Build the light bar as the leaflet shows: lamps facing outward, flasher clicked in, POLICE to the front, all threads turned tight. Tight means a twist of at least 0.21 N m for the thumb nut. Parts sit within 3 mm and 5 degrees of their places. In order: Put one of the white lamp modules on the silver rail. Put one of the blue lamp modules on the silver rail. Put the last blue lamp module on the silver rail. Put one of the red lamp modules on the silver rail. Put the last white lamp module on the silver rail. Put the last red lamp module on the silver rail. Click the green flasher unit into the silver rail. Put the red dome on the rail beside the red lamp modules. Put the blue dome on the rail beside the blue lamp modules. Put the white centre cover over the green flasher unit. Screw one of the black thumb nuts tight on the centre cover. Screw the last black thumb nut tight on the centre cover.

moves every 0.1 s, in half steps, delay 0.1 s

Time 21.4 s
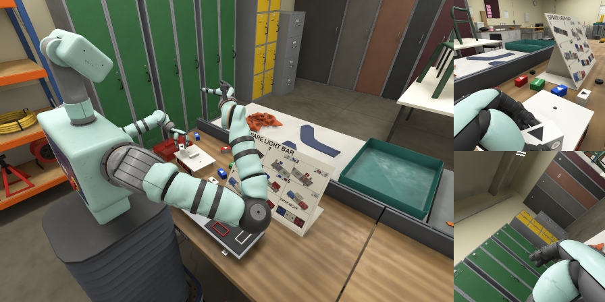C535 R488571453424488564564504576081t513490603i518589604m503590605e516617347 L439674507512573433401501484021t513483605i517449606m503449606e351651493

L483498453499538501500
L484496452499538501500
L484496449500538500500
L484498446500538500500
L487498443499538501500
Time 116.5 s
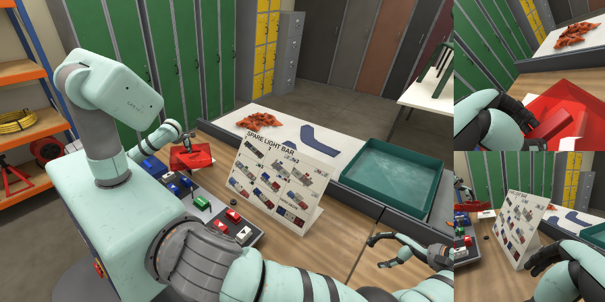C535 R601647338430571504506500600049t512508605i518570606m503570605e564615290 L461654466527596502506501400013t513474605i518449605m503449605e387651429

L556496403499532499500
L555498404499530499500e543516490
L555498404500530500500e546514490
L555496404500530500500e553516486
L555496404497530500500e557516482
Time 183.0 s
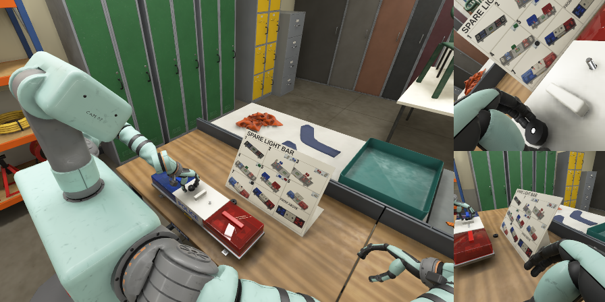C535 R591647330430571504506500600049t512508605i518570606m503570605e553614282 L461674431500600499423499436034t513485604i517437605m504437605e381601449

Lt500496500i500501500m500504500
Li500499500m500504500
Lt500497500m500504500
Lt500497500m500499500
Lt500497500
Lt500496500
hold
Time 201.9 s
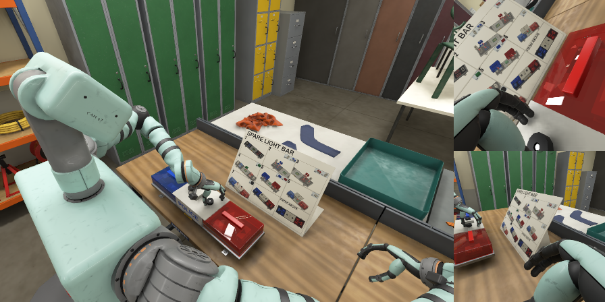C535 R591647330430571504506500600049t512508605i518570606m503570605e553615282 L486674413500600500409500458055t513496604i518428606m504428605e414599449

L503496533t499493500
L515496533t497491500
L525496520t498488500
L531498501t501488500
L529498484t504490500
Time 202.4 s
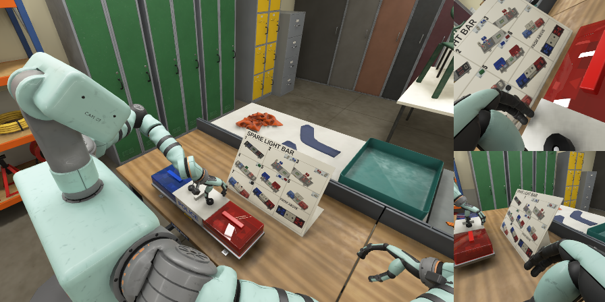C535 R590647330430571504506500600049t512508605i518570606m503570605e553615282 L491674419500600500409500458051t508492604i518428606m504428605e415598449

L516496471t506493500
L500496465t507498501
L483498467499498499500t507503501e506506497
L469500479t505507501e491502503
L463500496t503511501e483496505
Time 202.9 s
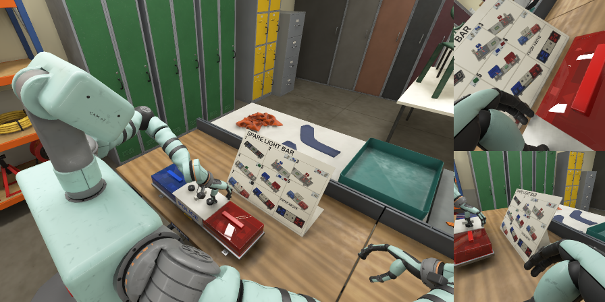C535 R591647330429571504506500600049t512508605i518570606m503570605e553614281 L492674412500600500410500457040t515481604i518428606m504428605e418599448

L466502513t499513501e474496508
L477500525t494514500
L488500534t492512500
L503500535t490507500
L518500527t489499500
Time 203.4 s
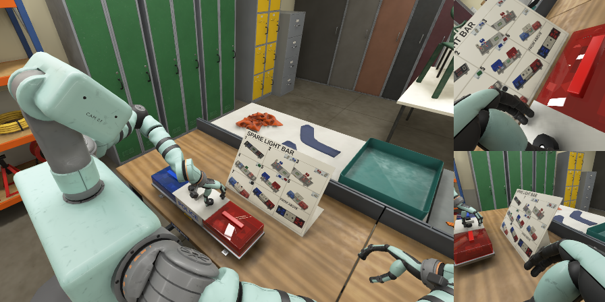C535 R590647329430571504506500600049t512508605i518570606m503570605e553614282 L487674416500600500410500457061t522502604i518428606m504428605e413598449

L529498511t488493500
L538498497t491489500
L541496491t498488500
L530494480500500500500t504490501
L503494453t507494501
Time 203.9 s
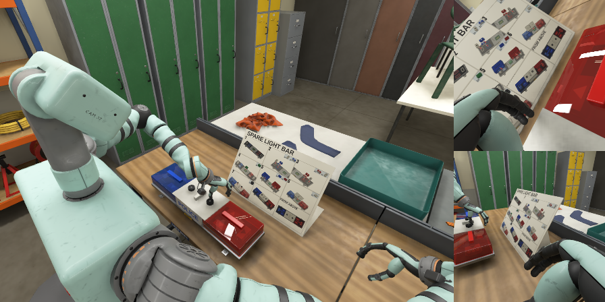C535 R591647330430571504506500600049t512508605i518570606m503570605e553614282 L496674417500600500409500457053t506494604i518427606m504428605e420598447

L475496441t506499501
L454496461e497504500
L445496489t503502500e477494508
L446498513e457496513
L454500524e454492513
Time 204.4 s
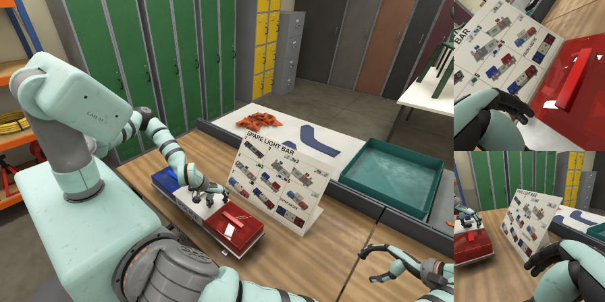C535 R591647330430571504506500600049t512508605i518570606m503570605e553614281 L485674409501600500410500457052t512493604i518427606m504428605e416599448

L473498515e473494506
hold
L499498499
hold
hold
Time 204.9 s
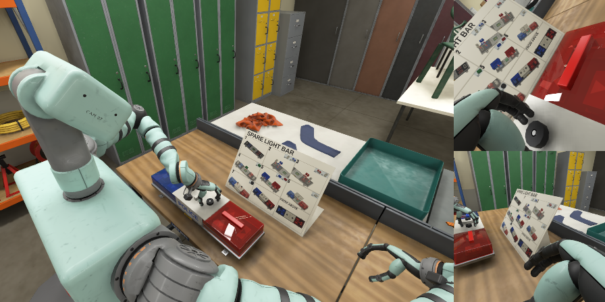C535 R591647330430571504506500600049t512508605i518570606m503570605e553614282 L482674411500600500410500457053t513494604i518427606m504428605e412599449

hold
L496498504
L494498505
hold
hold
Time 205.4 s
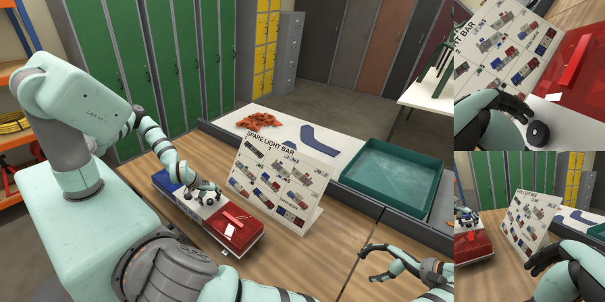C535 R591647330430571504506500600049t512508605i518570606m503570605e553614282 L482674412500600500410500457053t513494604i518427606m504428605e411599449

L497498500500468500500t500498500m500502500
L497498500500442500500t500494500i500503500m500505500
L499496499500458500500
Lt500495500i500504500m500505500
Lt500496500i500504500m500505500
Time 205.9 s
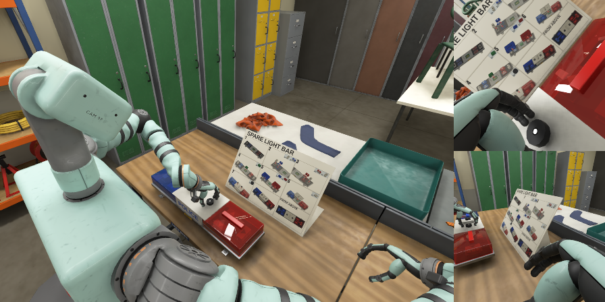C535 R591647330430571504506500600049t512508605i518570606m503570605e553614282 L482674412500600500425500434044t513488604i518430606m504433605e416603448

Lt500496500i500504500m500505500
Lt500496500i500505500m500505500
L497498500t500496500i500506500m500505500
Lt500496500i500506500m500505500
Lt500496500i500506500m500505500
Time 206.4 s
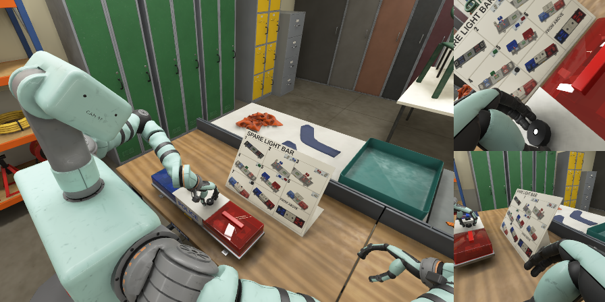C535 R591647330430571504506500600049t512508605i518570606m503570605e553614282 L482674412500600500425500434032t513483604i518437606m504440605e416603448

Lt500496500i500507500m500505500
Lt500501500i500507500m500505500
Li500502500m500505500
Lt500499500i500504499m500501500
L496498498500506500500t501487497i499511497m500503498
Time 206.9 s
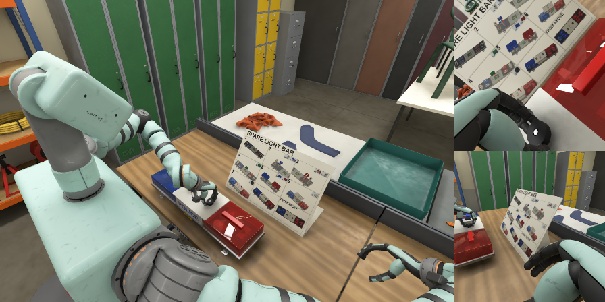C535 R591647330430571504506500600049t512508605i518570606m503570605e553614282 L482674412500600500425500434026t513483605i518443606m504446606e416603448

L496498498500542500500t502475493i499517494m500507496e477474511
L496498498500578500500t502472490i499521492m500509496
L496496498501578499500t502471489i499522491m500509496
L496496498500564497500t503471488i498524490m500509496
L496496498499558499500t503470488i498526489m501510496
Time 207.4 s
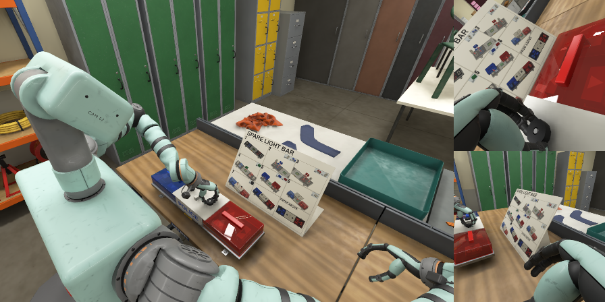C535 R591647330430571504506500600049t512508605i518570606m503570605e553614281 L482674412500600500403500478020t513478604i518443606m503448604e408595450

L496496498499556501500e506452500
L496496496499554501500t501474490i504525491m501509497
L496496496500550500500t500473489i504526490
L495496494500532500500t500472489i500528489
Lm500505498
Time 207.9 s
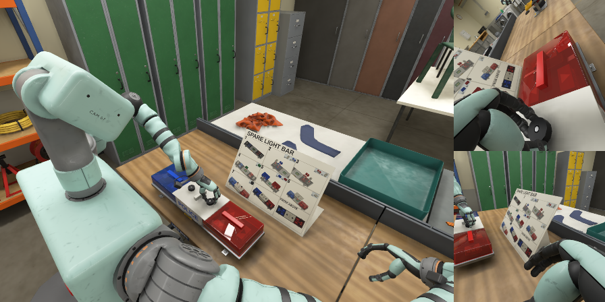C535 R591647330429571504506500600049t512508605i518570606m503570605e553615281 L483674413501600500403501526016t512476604i518443606m503452604e411584450

Lt504471488i500529488m501506498
hold
L492498494499504501500
L492498494499520501500
L493498493500532500500
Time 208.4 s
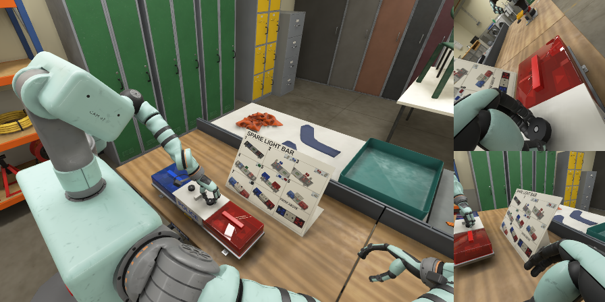C535 R591647330430571504506500600049t512508605i518570606m503570605e553615281 L483674413501600500405501532016t512475604i517443606m503452604e413581449

L493498493500524500500
hold
L490498493500502503500t501472488i500531487
hold
hold
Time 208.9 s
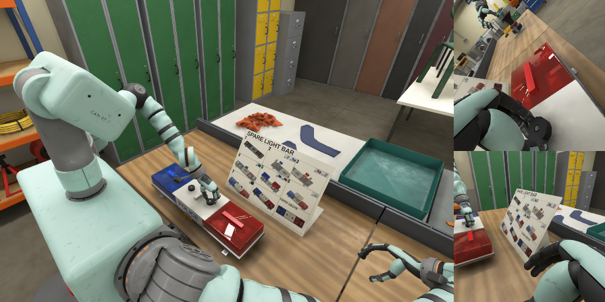C535 R591647330430571504506500600049t512508605i518570606m503570605e553615281 L483674413501600500410501544015t514475604i517442607m504453604e417577447

L496496498500500500500
hold
hold
hold
L497498500500500500500
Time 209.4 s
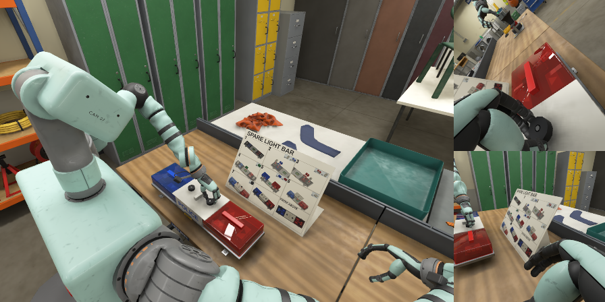C535 R591647330430571504506500600049t512508605i518570606m503570605e553615281 L483674413501600500410501544014t513475604i517443607m504453604e417577447

hold
Lt500472488m500503499
hold
L497498500500500500500
hold
hold
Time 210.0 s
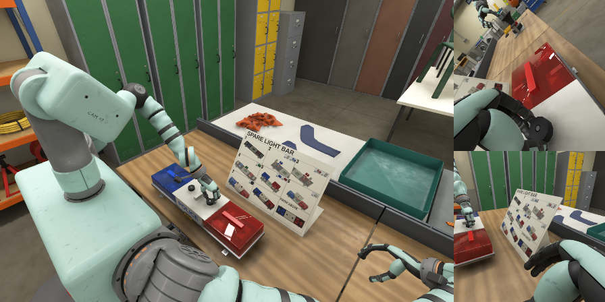C535 R591647330430571504506500600049t512508605i518570606m503570605e553614281 L483674413502600500410501544014t512475604i518444607m504454604e417577447

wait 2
Lt501484494i499517494m500501499
Lt500498500i500502500m500501500
Lt500501500i500499500m500499500
Lt500501500i500499500m500498500
Lt500501500i500499500m500497500
Lt500502500i500498500m500497500
Lt500507500i500494499m500488501
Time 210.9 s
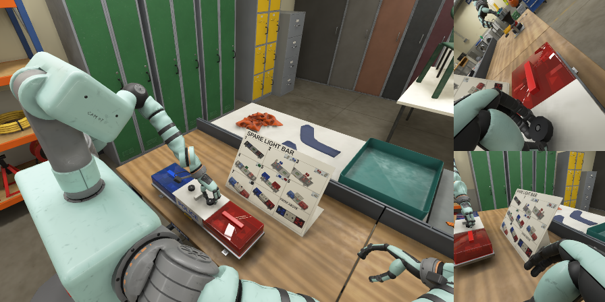C535 R591647330430571504506500600049t512508605i518570606m503570605e553614281 L483674413501600500410501544019t512478604i518441607m504451604e417577447

Lt500512500i500491498m500483501
Lm500484500
Lt500506500m500490500
hold
hold
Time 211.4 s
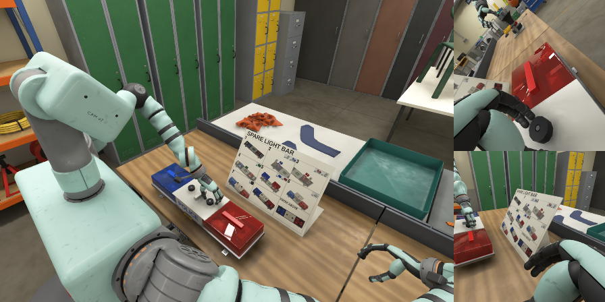C535 R591647330430571504506500600049t512508605i518570606m503570605e553614281 L483674413501600500410501544044t512489604i518432605m504433605e418577447

Lt501500500
Li500501500
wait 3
L492498491499488501500
L486498485498474504500
L486496485500468503500
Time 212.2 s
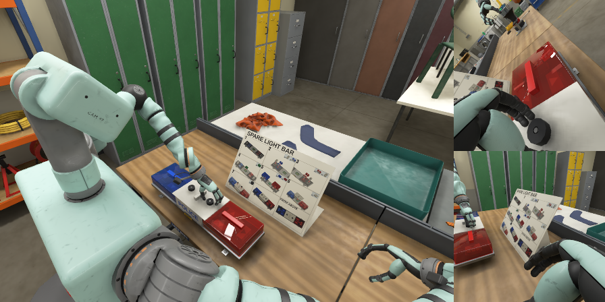C535 R591647330430571504506500600049t512508605i518570606m503570605e553615281 L482674411499600500405499532044t513489604i518432605m504432605e414581449

L490496490499464501500
L493498496499442501500
L497498500500416500500e483574502
L499498501501406499500
L499498499501404499500
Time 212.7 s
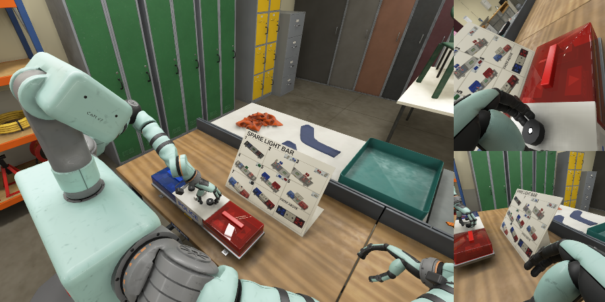C535 R591647330430571504506500600049t512508605i518570606m503570605e553615281 L481674411499600498404498474044t513489604i518432605m504432605e408598450

L499496499501402499500e556550480
L497498497501410499500
L497498497503446500500
L499498499503482500500
hold
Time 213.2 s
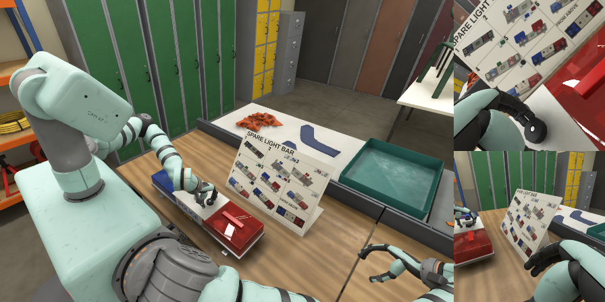C535 R591647330430571504506500600049t512508605i518570606m503570605e553614282 L481674411500600499437499423044t513489604i518432605m504432605e419607446

L496498501500500500500
Lt500497500i500503500m500503500
L500498503t500495500i500505500m500505500
L504500504503500500500m500505500
Lt500496500i500505500m500505500
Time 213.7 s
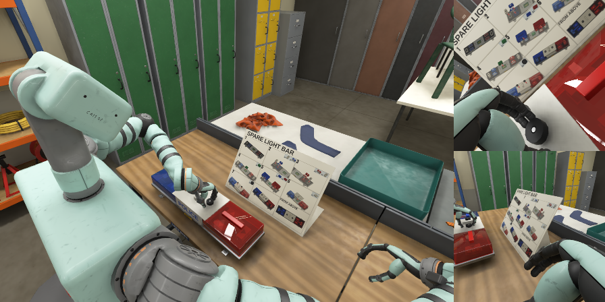C535 R591647330430571504506500600049t512508605i518570606m503570605e553614282 L482674411500600500437500423037t513486604i518436605m504436605e419607446

Lt500496500i500504500m500505500
Li500504500m500505500
Lt500496500i500504500m500505500
Li500504500m500505500
Lt500496500i500499500m500505500
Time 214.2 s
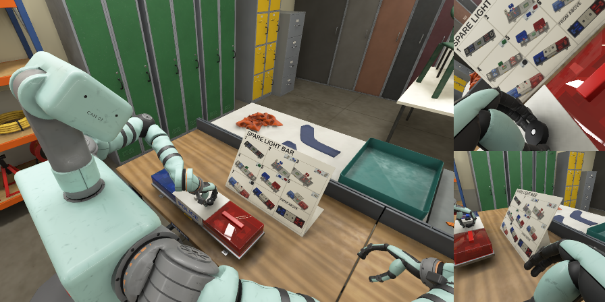C535 R591647330430571504506500600049t512508605i518570606m503570605e553614281 L482674411500600500437500423026t513481604i518441605m504443605e419607446

Lt500496500m500501500
Lm500499500
Lt500490498i500508499m500504498
Lt502480493i499516496m500510496
Lt503471488i499521493m500513495
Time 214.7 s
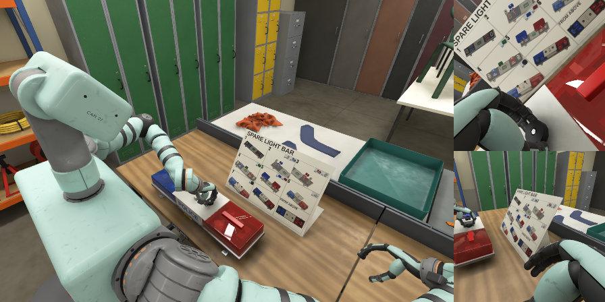C535 R591647330430571504506500600049t512508605i518570606m503570605e553614282 L482674411500600500437500423020t513477604i517443605m503446605e419607446

Lt502478492i499515495m500510496
L497496500t502481493i500513496m501508497
Lt503478492i500515495m501508497
Lt503479492i500514495
Lt502481493i499513496
hold
L497496497m500507497
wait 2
L496496498500504500500t503481494
L496496498500522500500
L496496498500540500500t503478492i500515495m501509497
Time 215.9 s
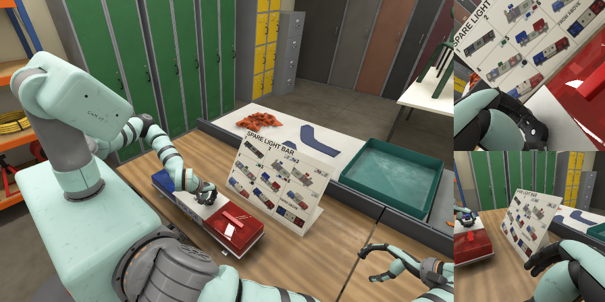C535 R591647330430571504506500600049t512508605i518570606m503570605e553614281 L482674411500600500434500425020t513477604i517443605m503446605e418606447

L496496498500548500500t502475490i500518494e469476513
L497496497500550500500t501473489i500520493m501510496
L499496496500552500500t499473489
L500494494499552499500t496474489
L499494493497552500500t494474489i500521492m501507497
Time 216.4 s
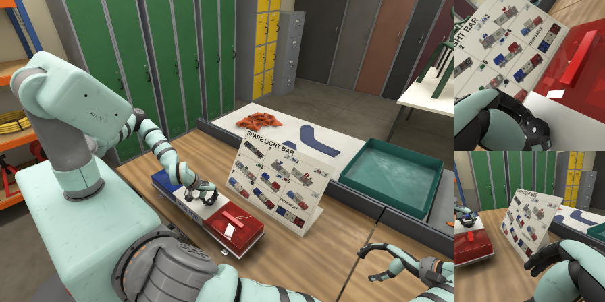C535 R590647330430571504506500600049t512508605i518570606m503570605e553614281 L482674412500600501408500461018t520476604i516442605m503448604e409600450

L499496493500550500500
L500494492500532500500t491474489i501522492
hold
Lt487475489
hold
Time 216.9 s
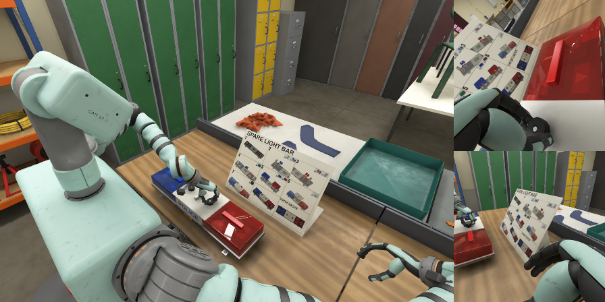C535 R591647330430571504506500600049t512508605i518570606m503570605e553614281 L482674412500600501401500487017t523475603i514442605m503449604e407596450

L499496496500500500500t486475489i503523492
Lt485474488
L499496496
Lt484474488i500522492
L499498499500500500500
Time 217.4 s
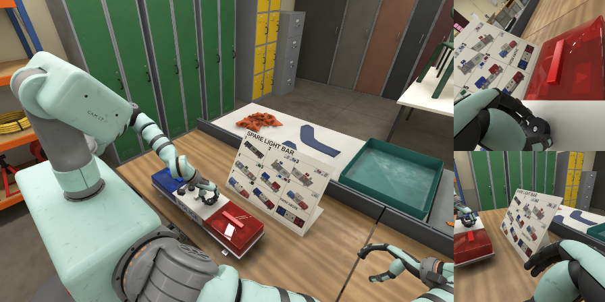C535 R591647330430571504506500600049t512508605i518570606m503570605e553614281 L482674413500600501401500486018t520476604i517441605m503449604e406597450

hold
hold
hold
L497498500500500500500
hold
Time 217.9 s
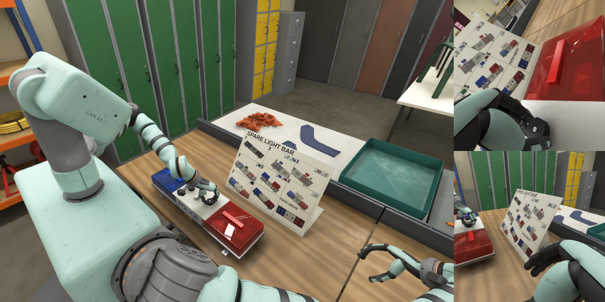C535 R591647330430571504506500600049t512508605i518570606m503570605e553614282 L482674412500600501401500484018t519476604i516441605m503449604e406597450

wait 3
Lt495485495i501514496m501504498
Lt499499500i500501500m500501500
Lt500501500i500499500m500499500
Lt498501500i500498500m500498500
Lt498501500i500498500m500497500
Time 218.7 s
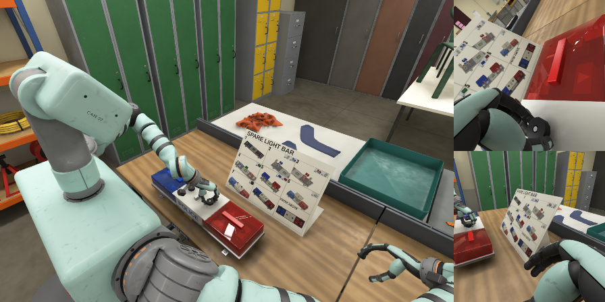C535 R591647330430571504506500600049t512508605i518570606m503570605e553614282 L482674413500600501401500484021t520478604i515440605m503448605e406597450

L499498499t498502500i500498500m500497500
Lt496509500i501492500m500488500
Lt494514500i501489500m501482500
Lt495510500i502493500
Lt497505500i501499500m500494500
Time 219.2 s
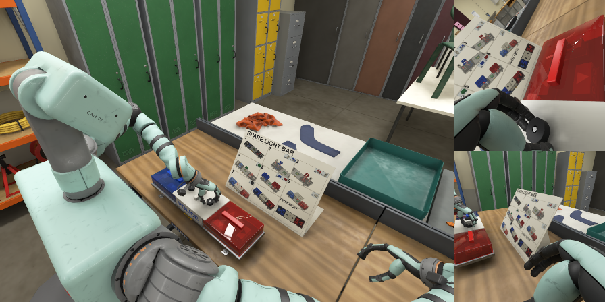C535 R591647330430571504506500600049t512508605i518570606m503570605e553614282 L482674412500600501401500485043t515488604i516430605m503433605e407597450

Li501502500
Lt499500500m500502500
Lt499499500
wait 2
L492474500496504498500t500502500i500499500m500499500
L480452502493500498500
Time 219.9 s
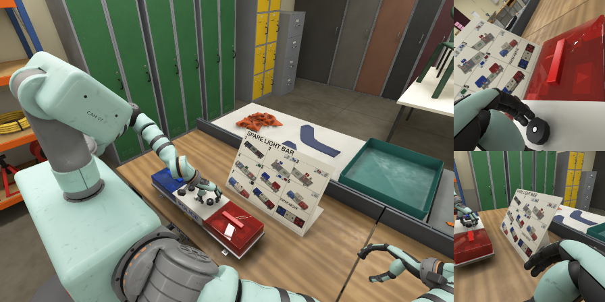C535 R591647330430571504506500600049t512508605i518570606m503570605e553614282 L482672412500600500401500486046t513490604i518431605m504431605e405595451

L464444515487486498500
L450440528482476495500i500499500
L442442535479470492500
L440448538479470492500
L440452538479470492500
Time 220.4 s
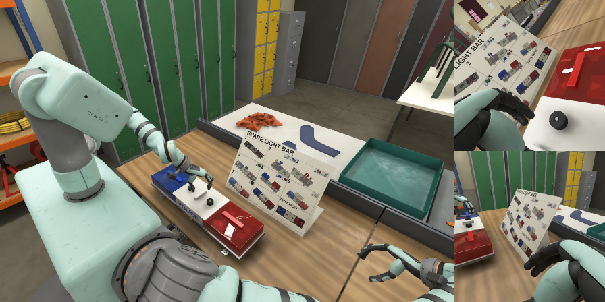C535 R591647330430571504506500600049t512508605i518570606m503570605e553614282 L471658418506599486405501468049t513492604i518430605m504430605e383584450

L440452538480470491500
L441454537480470491500
L442456535482470490500
L447460531485474490500
L455466526488478490500
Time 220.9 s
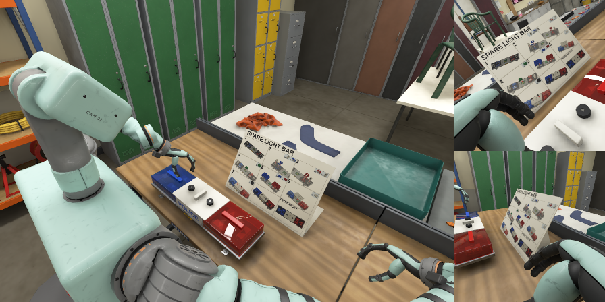C535 R591647330430571504506500600049t512508605i518570606m503570605e553614282 L455646428521594472418501442049t513492604i518430605m504430605e358574439

L468476519490484493500
L478484512496490496500
L490490507499494499500
hold
hold
